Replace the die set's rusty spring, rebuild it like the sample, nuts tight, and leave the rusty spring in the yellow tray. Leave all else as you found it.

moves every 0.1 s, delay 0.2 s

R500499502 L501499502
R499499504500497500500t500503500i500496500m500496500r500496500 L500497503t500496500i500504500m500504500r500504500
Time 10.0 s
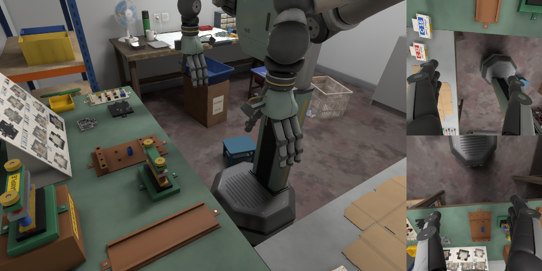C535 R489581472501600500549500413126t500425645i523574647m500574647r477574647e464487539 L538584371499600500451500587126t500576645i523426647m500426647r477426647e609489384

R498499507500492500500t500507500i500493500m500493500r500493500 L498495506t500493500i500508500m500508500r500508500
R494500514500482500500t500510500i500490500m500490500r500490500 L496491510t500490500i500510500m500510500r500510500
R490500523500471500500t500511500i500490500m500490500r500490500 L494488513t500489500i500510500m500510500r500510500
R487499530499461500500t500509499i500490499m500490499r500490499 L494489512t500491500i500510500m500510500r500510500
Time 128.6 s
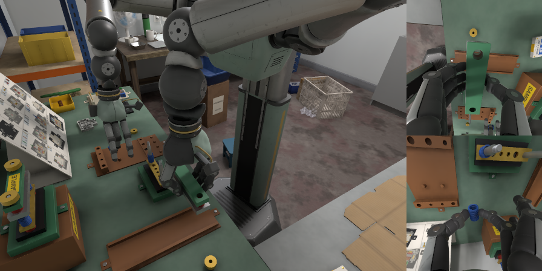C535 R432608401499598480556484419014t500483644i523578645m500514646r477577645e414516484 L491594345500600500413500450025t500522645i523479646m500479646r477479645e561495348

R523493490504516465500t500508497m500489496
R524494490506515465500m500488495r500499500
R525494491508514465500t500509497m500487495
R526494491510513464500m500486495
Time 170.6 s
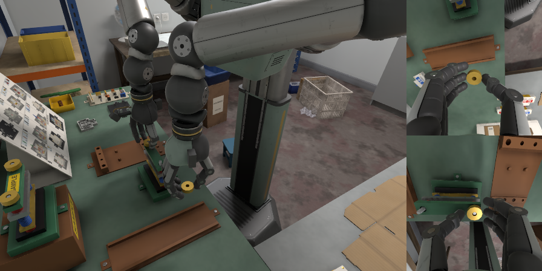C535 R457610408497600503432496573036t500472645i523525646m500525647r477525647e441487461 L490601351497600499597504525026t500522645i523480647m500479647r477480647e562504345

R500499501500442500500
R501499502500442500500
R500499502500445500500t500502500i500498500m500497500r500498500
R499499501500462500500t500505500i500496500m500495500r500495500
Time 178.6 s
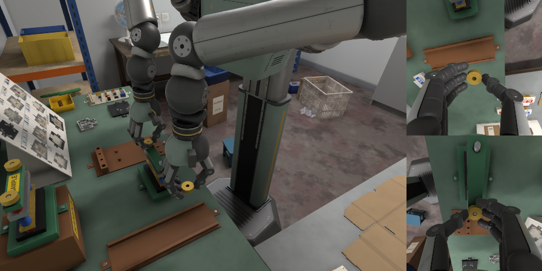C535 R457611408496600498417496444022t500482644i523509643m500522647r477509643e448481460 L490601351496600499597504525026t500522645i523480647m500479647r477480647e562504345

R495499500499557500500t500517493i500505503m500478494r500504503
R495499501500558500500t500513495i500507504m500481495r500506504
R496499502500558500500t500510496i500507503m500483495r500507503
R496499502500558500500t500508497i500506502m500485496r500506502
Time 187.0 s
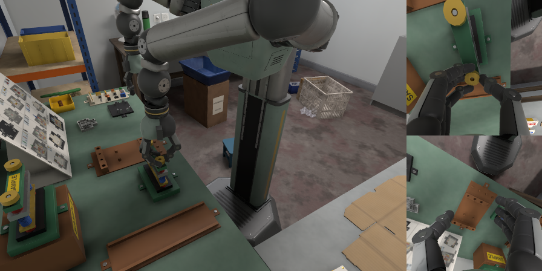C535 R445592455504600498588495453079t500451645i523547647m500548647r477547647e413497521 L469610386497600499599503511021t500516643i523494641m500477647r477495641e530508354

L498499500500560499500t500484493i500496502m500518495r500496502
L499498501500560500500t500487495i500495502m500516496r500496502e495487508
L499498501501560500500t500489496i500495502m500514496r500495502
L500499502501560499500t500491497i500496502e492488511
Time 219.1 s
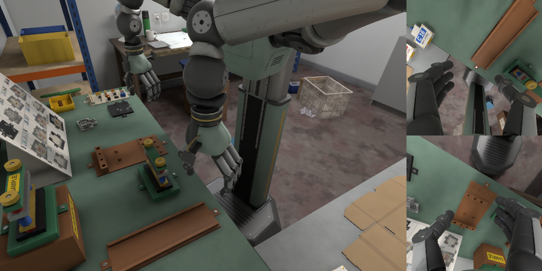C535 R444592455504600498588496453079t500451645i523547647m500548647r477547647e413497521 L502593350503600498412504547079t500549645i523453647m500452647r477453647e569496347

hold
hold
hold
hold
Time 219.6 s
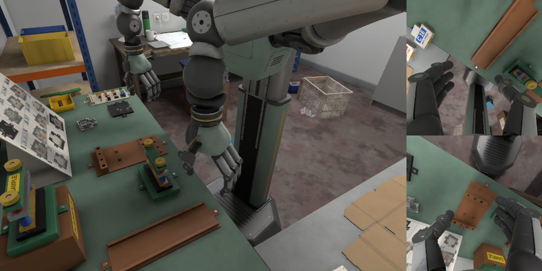C535 R444592455504600498588496453079t500451645i523547647m500548647r477547647e413497521 L502593350503600498412504547079t500549645i523453647m500452647r477453647e569496347

done
